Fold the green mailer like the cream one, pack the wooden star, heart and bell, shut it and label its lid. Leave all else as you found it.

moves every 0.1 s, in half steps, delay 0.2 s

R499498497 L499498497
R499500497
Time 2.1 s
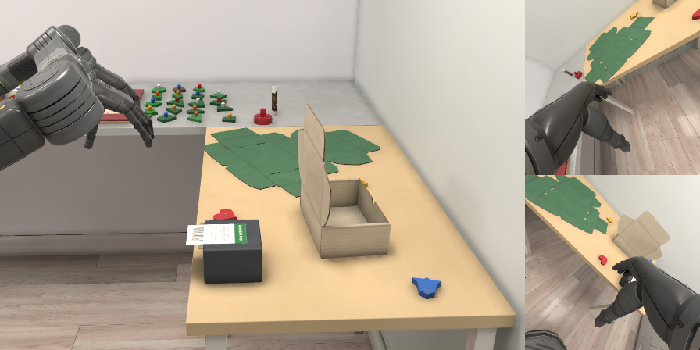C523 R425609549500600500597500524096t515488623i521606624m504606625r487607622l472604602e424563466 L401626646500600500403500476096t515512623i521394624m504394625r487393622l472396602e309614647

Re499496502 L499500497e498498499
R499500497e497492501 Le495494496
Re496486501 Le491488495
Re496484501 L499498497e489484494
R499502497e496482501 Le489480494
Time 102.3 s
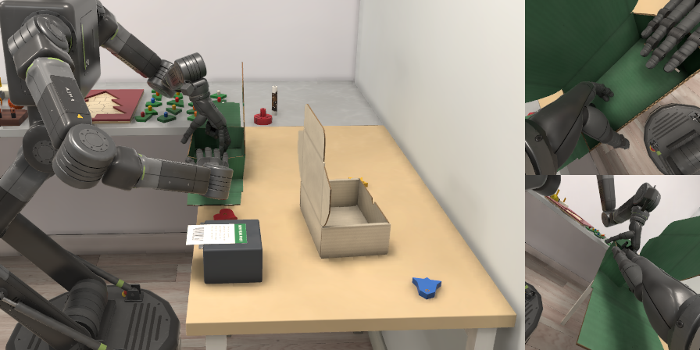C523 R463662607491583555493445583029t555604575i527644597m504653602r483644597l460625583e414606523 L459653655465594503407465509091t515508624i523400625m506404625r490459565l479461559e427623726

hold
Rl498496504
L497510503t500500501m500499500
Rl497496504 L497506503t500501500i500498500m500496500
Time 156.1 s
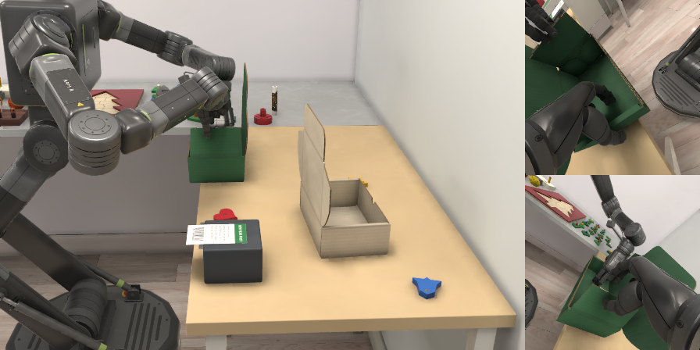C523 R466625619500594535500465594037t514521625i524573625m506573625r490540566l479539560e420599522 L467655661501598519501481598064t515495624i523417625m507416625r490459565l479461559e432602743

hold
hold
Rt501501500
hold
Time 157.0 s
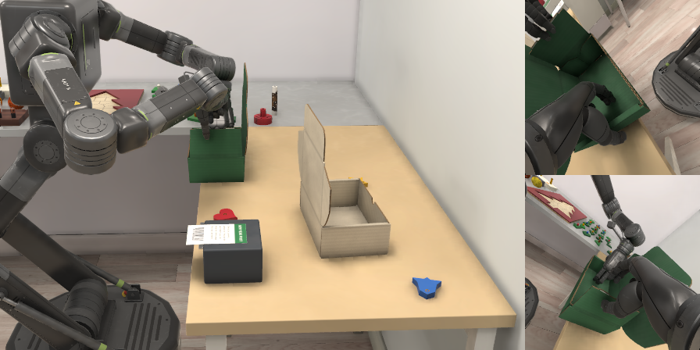C523 R466624616501593536498464593046t515516624i524577625m506577626r490540566l479539560e418598520 L468655661500598518501482598064t515495624i523417625m507416625r490459565l479461559e432602743

R504486403491496495500t500500501
R506500391486500498500t499501500
R504516382485500500500t499501500
R504536384
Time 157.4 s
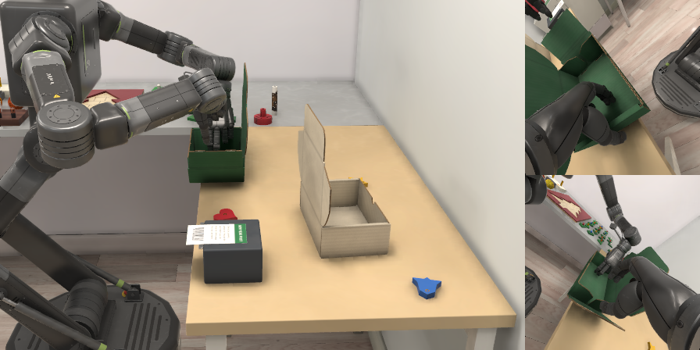C523 R466621598505594534493466594048t516514624i524578625m506578625r490540566l479539560e410592513 L467655661501598519501481598064t515495624i523417625m507416625r490459565l479461559e432603743

R503558392502500501500
R503574411513500500500e470494490
R502584442523498501500
R501578477527498502500
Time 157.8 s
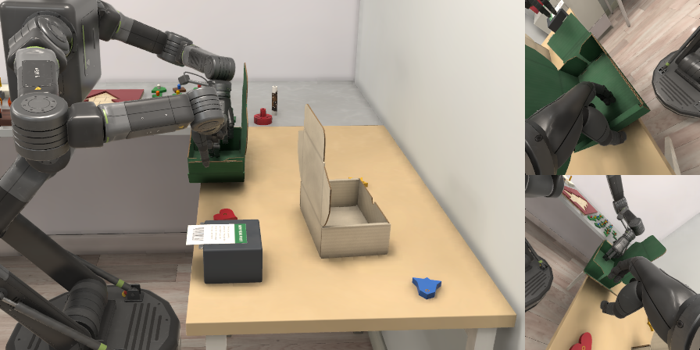C523 R467631575506594534494467594047t515515624i524578625m506578625r490540566l479539560e399586508 L467655661501598519501481598064t515495624i523417625m507416625r490459565l479461559e432603743

R500562515525498502500
R502534540521498500500t500499500i500501500m500501500
R504506560517498499500
R506484571516498501500
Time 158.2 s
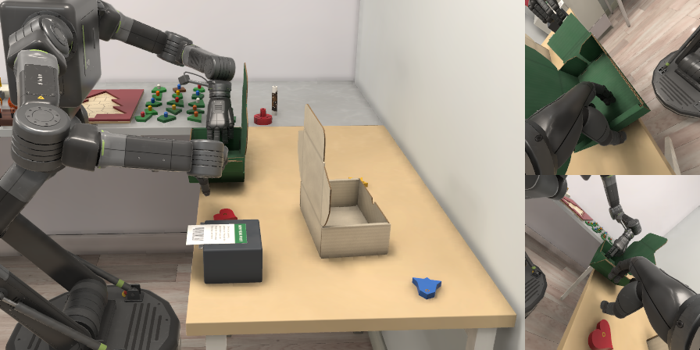C523 R467642573504588547493453588047t515515624i524578625m506578625r490540566l479539560e399592510 L467655661501598519501481598064t515495624i523417625m507416625r490459565l479461559e432603743

R503468577515500500500m500501500
R500464580516500501500
R496468583516500501500
R496476583516498501500e519524519
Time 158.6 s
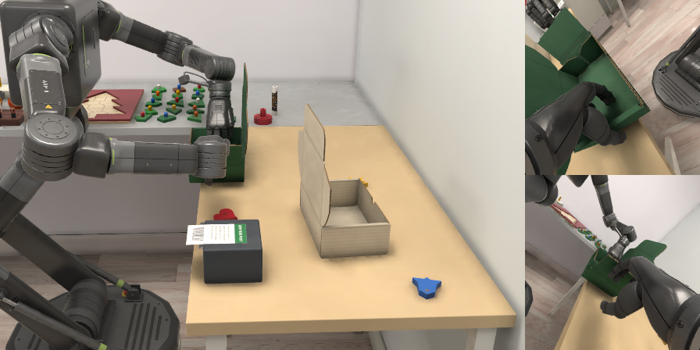C523 R468638589503582558493443581049t515515624i524579625m506578625r490540566l479539560e402599513 L467655661501598519501481598064t515495624i523417625m507416625r490459565l479461559e432603743

R496482583515498500500e520526521
R498492577513498500500e520528523
R497506568509500499500e516532522
R497518560506500500500t500502500m500499500
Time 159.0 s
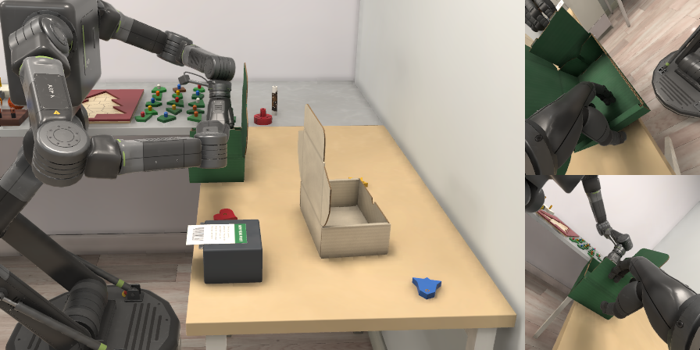C523 R467635604502576566492435575049t515515624i524579625m506578625r490540566l479539560e406604517 L467655661501598519501481598064t515495624i523417625m507416625r490459565l479461559e432602743

R501530551507500504500t500506500i500498500m500497499r500500499l500500499
R502534540502500507500t500513499i500496500m500493499r500500497l500500498
R502528528486502506500t501521496i499491499m500489498l501500497
R501516517470502501500t501520495i499490498m500489497r500500497
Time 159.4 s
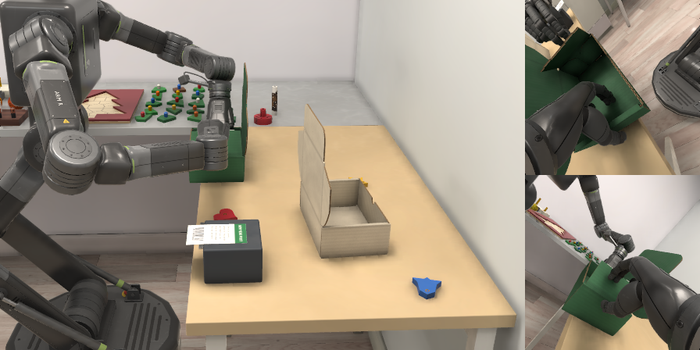C523 R467639613501573569493431572042t515518624i524575625m506576625r490540566l479539559e408608520 L467655661501598519501481598064t515495624i523417625m507416625r490459565l479461559e432603743

R499512516461502498500t500508498i500496499m500497499r500500497l501501497
R498510518463502498500t500503500i500501500m500502501l500500498
R498510518465502499500t500499501i500502501m500504502r500500501l500500501
R497512516469500498500t500496502i500504502m500504502r500501503l500499502
